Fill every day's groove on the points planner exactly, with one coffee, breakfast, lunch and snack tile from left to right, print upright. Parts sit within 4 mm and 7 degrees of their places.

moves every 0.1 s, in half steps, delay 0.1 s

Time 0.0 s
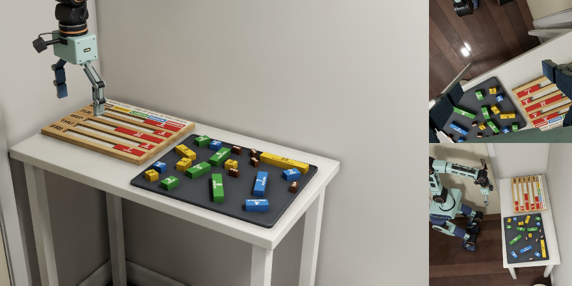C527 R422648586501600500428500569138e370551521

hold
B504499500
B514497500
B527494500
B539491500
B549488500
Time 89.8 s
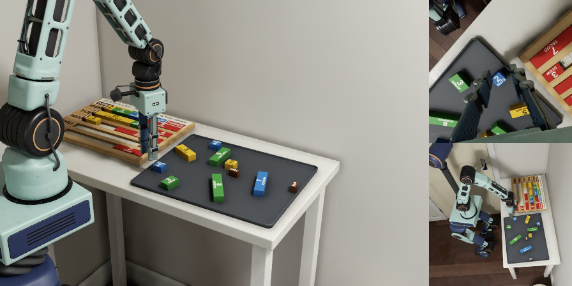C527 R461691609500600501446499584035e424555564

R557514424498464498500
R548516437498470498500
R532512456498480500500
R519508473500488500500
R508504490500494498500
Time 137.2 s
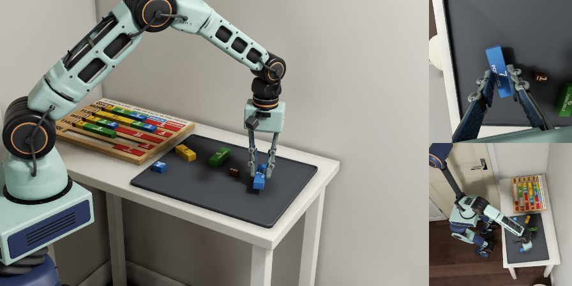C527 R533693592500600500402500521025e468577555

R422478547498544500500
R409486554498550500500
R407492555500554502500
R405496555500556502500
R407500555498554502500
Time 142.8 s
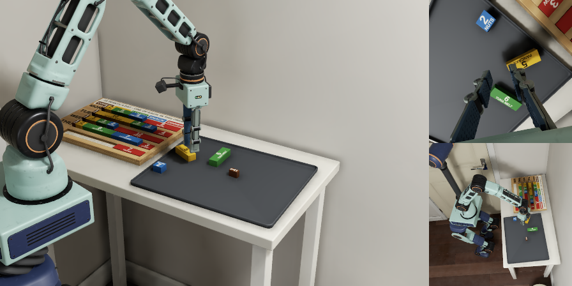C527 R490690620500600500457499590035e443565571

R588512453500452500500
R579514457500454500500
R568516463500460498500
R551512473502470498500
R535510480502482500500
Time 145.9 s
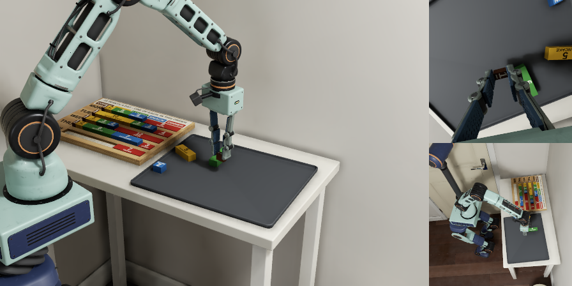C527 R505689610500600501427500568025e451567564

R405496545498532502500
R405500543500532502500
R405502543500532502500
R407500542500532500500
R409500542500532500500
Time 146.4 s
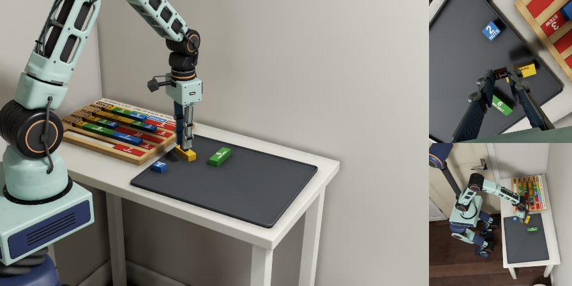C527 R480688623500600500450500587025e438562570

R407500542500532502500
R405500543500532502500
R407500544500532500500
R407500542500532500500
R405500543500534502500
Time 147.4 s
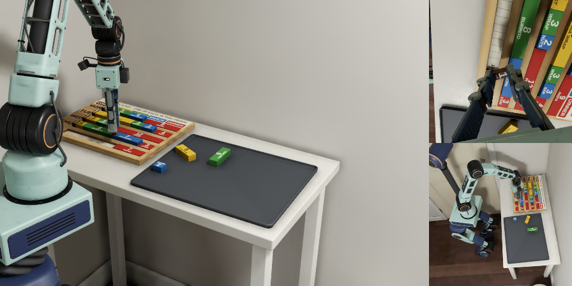C527 R428687647501600500509500600025e415561581

R407504542500532500500
R405506543500532500500
R411508542500532500500
R422510537502528502500
R433510531502524502500
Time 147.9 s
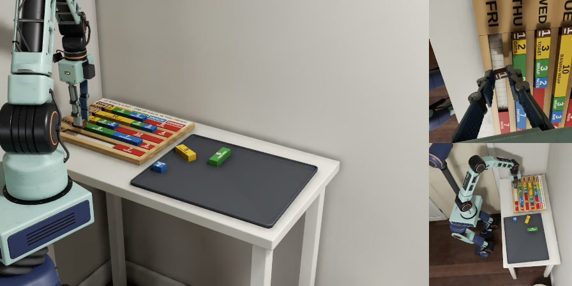C527 R403689659501600499539501592025e404566590

R453506520500516500500
R472504512500510500500
R489502506
hold
hold
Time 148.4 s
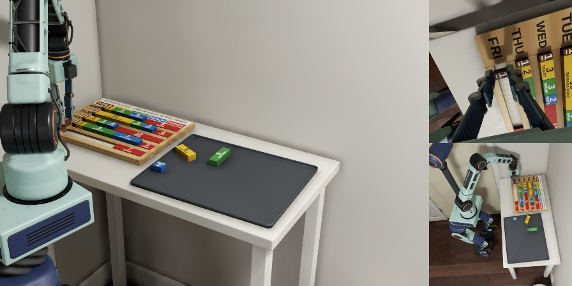C527 R392690664500600500552500586025e398569594

R500510500
R500518498e506506509
R500520498
R500520500
R498520502
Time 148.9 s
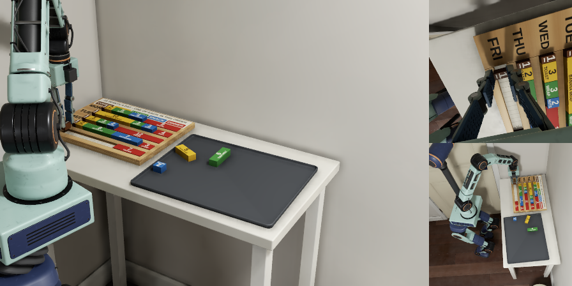C527 R392693664500600500551500586025e399570595

R497516503
R498510500
R500506500500500500510
hold
hold
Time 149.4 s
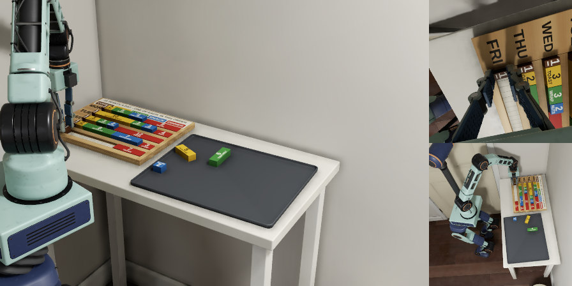C527 R391697665500600500551500586025e398572597

hold
R498496500
R498482500
R502468500
R515470495500502500500
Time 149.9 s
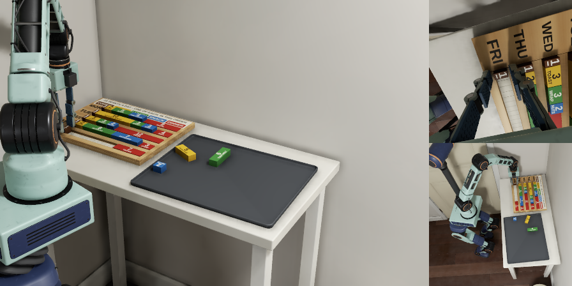C527 R391696665500600500551500586035e398571597

R530480489500504500500
R559486481500508500500
R584490474500512500500
R600494468500512500500
R601498466500512500500
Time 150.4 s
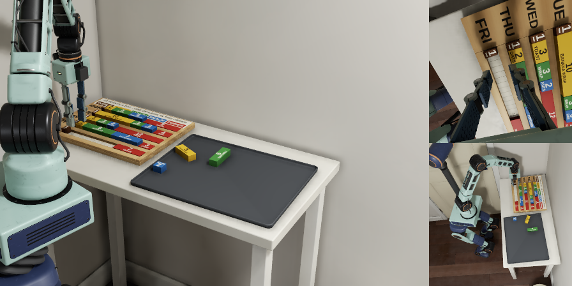C527 R403690661500600500556500583035e403567591

R601498466500512500500
R604500468500514500500
R604500468500514500500
R604500468498512498500
R603500466498512498500
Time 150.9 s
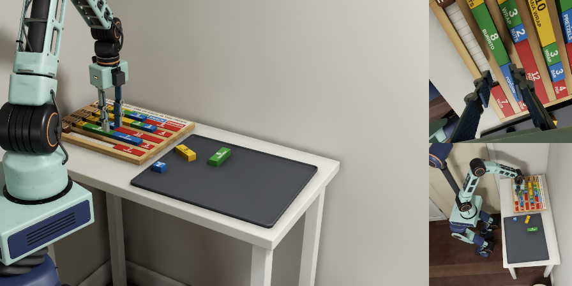C527 R431690651500600501566500575035e414564586

R601502466500514500500
R602504468500514500500
R604506468500512498500
R602510468500512498500
R600512468500514500500
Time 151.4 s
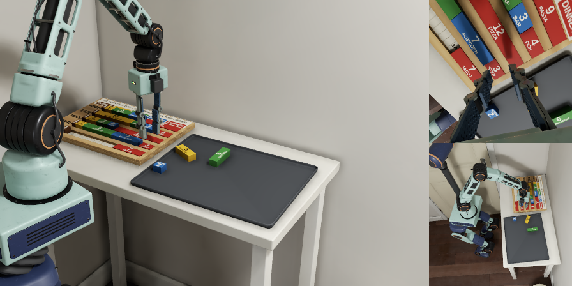C527 R460691641500600500575500566035e424565584

R588514471500512500500
R575514476500508498500
R550510483500506498500
R531508491
R514504497
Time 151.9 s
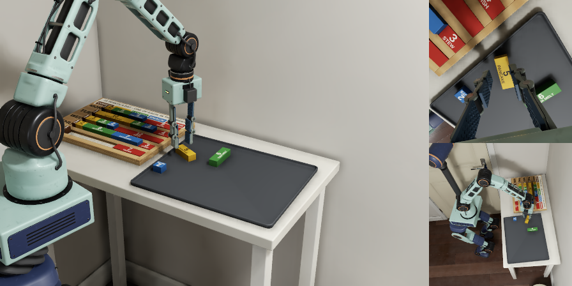C527 R481694634500600500581501559035e435569585

hold
hold
hold
R500514500500502500500
R500526498e513508505
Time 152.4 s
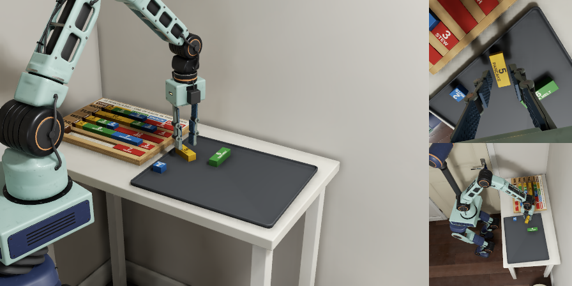C527 R483694634500600500581500559035e435569585

R500526498500502500500
R500514500
hold
hold
R500500500502500500479
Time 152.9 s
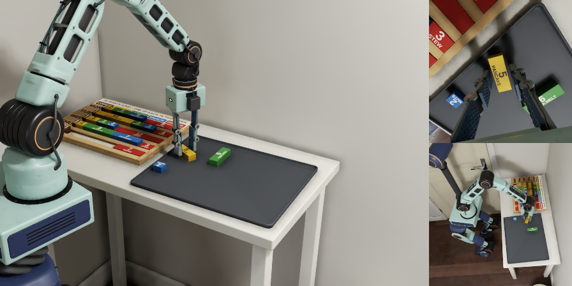C527 R483699634500600500582500557035e437571587

hold
R500500498500500500500
hold
R500496500
R500478500
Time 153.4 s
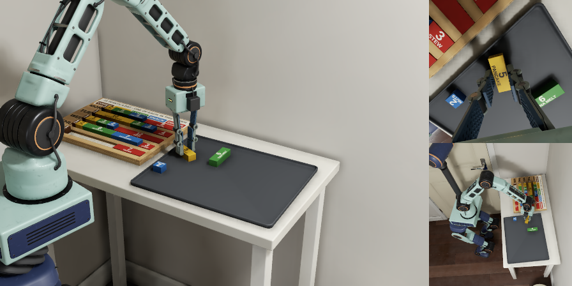C527 R483699633500600500582500557025e437571587

R496460501
R485458505500498500500
R469466509500496500500
R441476519500490500500
R413482525498486500500
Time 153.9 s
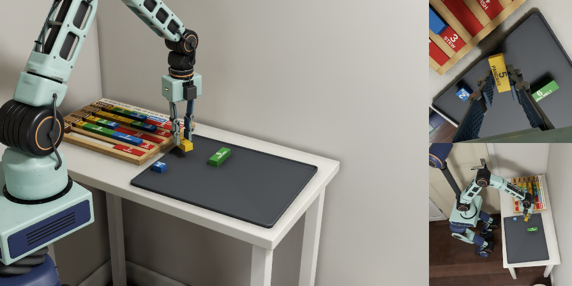C527 R480691635500600500581499559025e433566583

R400486530498486500500
R394492531500486500500
R396496530500484500500
R396498532500484502500
R396500530500486502500
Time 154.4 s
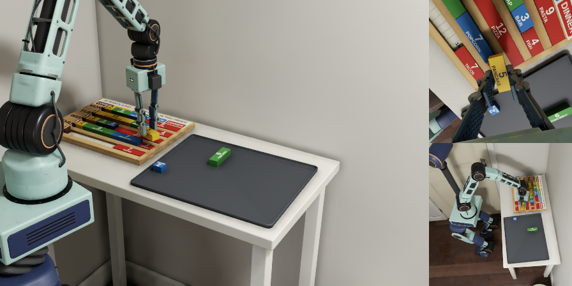C527 R453688643501600500572499569025e421562582

R396502530500486500500
R394502531500484500500
R396504532500484502500
R396506532500484502500
R398508530500486502500
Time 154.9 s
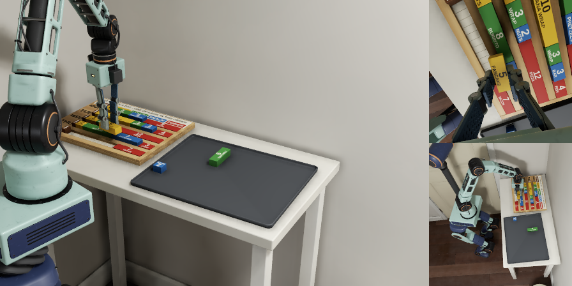C527 R424688652501600500561499579025e411563585

R407508526500488502500
R427510522500488500500
R450508515
R469504509500496502500
R487500505
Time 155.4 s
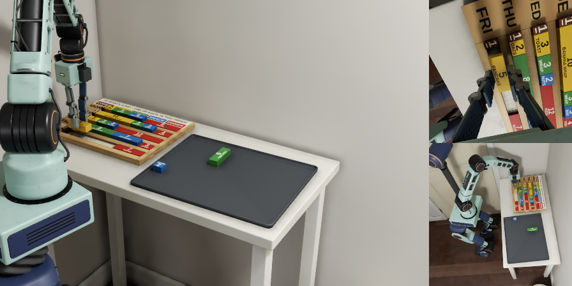C527 R402690658501600500552500585025e403566590

hold
hold
hold
hold
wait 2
R502508500
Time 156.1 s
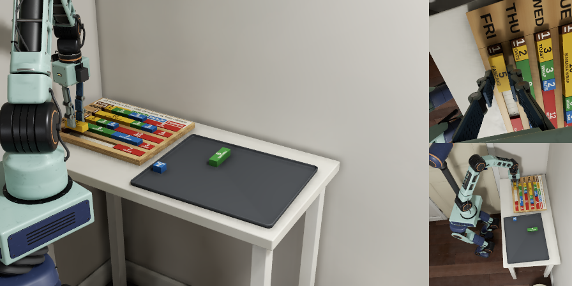C527 R401691659500600500551500586025e403566590

R502516500
R500522500
R498522500
R498520500
R498516500
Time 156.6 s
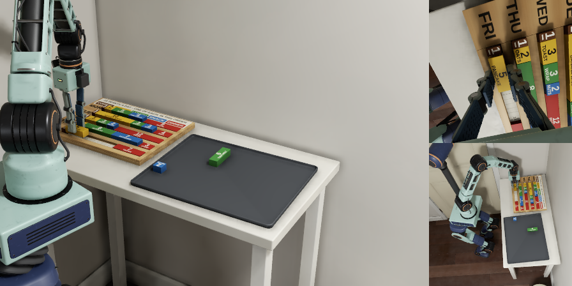C527 R401695659500600500551500586025e403568593

R498510500
R498506500500500498510
R500502500
hold
hold
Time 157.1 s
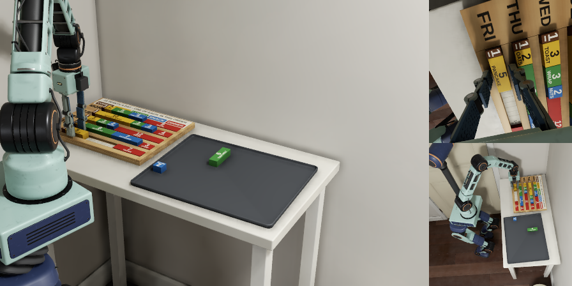C527 R400697659501600500551500586035e402569594

R500498500
R500482500
R502468500500498500500
R514470497500494500500
R531480491500486500500
R562488483500474502500e541488481
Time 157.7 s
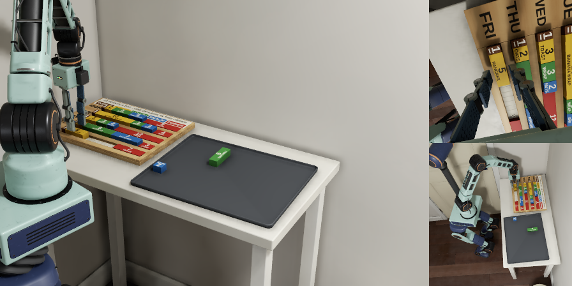C527 R402692659501600500550500587035e403567591

R589490475500462502500e555488478
R602492472500456500500e555488478
R606496469500454500500
R606498469500454500500
R608500469500454500500
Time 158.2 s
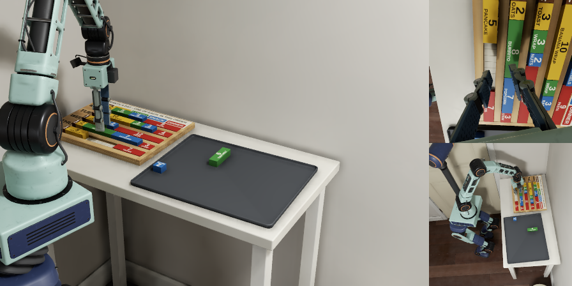C527 R425690652500600500517500599035e416563585

R604500472500454500500
R604500472500454500500
R606500471500454500500
R608500469500452498500
R608502469500452498500
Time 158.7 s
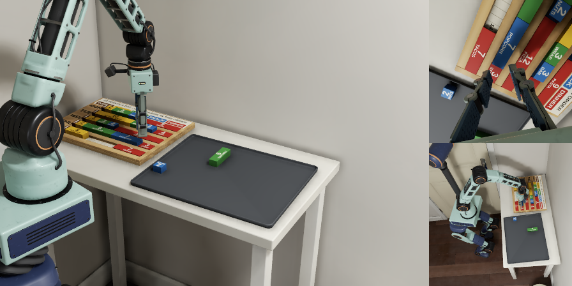C527 R454690643499600500474499596035e430564580

R606500471500454500500
R606502471500454500500
R608506469502454500500
R604510472502454500500
R604512470500454498500
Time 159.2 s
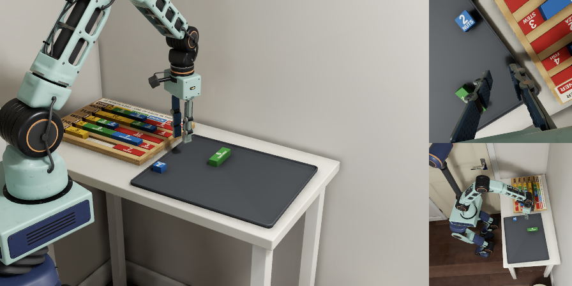C527 R483690635499600500435499576035e445568576

R591516474500460498500
R577514477502466498500
R552510485502478500500
R531506491500486500500
R514504497500494498500
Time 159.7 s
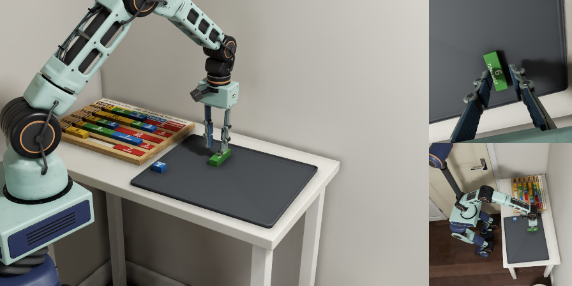C527 R506694628499600500413499549035e459575572

R504502499
hold
hold
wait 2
R498500500
hold
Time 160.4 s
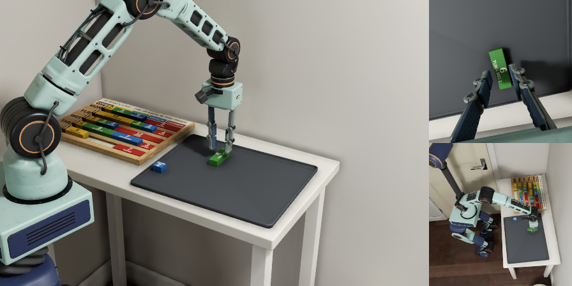C527 R508694627500600500412500547035e460576572

hold
hold
R498516500
R498530500
R500526500
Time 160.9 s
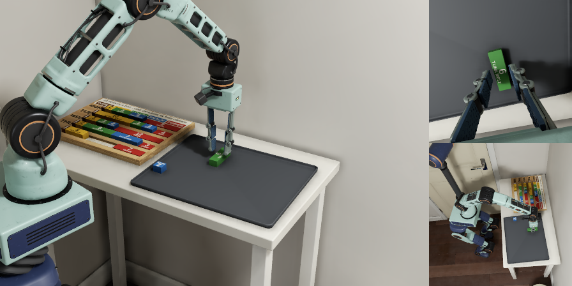C527 R507696627500600500412500547035e460577573

R500512500500502500479
R500504500
hold
hold
hold
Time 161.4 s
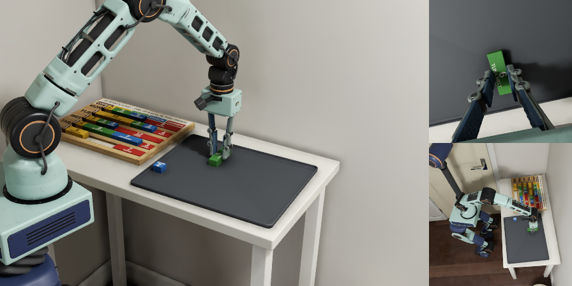C527 R507699627500600500412500548025e461578574

hold
R500498500
R500480500
R498460500
R486456503500506500500
R471466506500516500500
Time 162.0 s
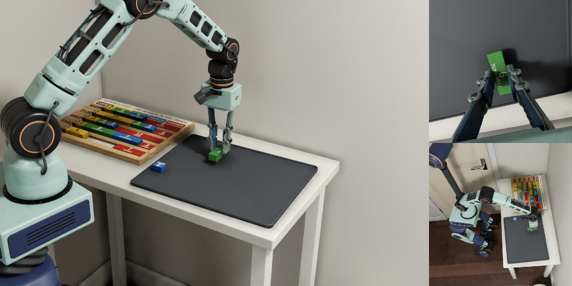C527 R507693628500600500413500549025e459576573

R442474515500528500500
R416478520498542500500
R403486523498550500500
R400494521498550500500e448474507
R400498521498550500500e450478507
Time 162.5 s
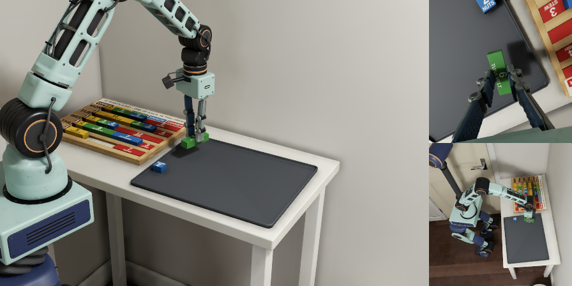C527 R487688632500600500435500576025e447568574

R401498523500552502500e447482511
R401498523500552502500e447484511
R399500524500552500500
R398500522498552500500
R399500524498552502500
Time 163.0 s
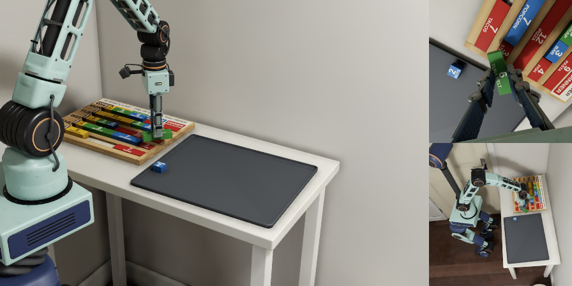C527 R460688639501600500478500598025e432563577

R401502523500552502500
R401504523500552500500
R398506522500552500500
R402508521500550500500
R414508518500544500500
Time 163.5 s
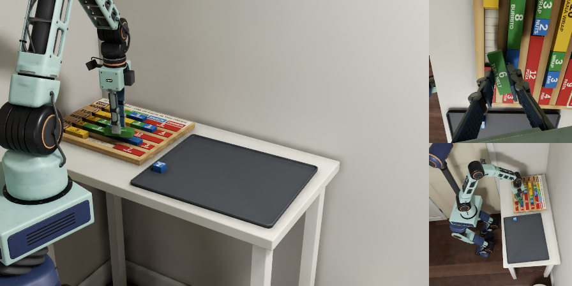C527 R432689646500600500527500596025e419561581

R428510515500538500500
R452508512500526502500
R471504508500516502500
R486502503
R496500501500502500500
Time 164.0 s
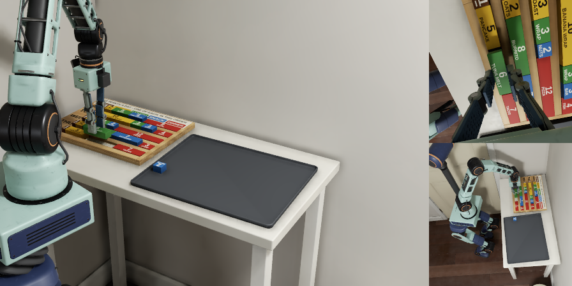C527 R417690649500600500551500586025e411562584

hold
R502500500
hold
hold
R500508500
R500516498
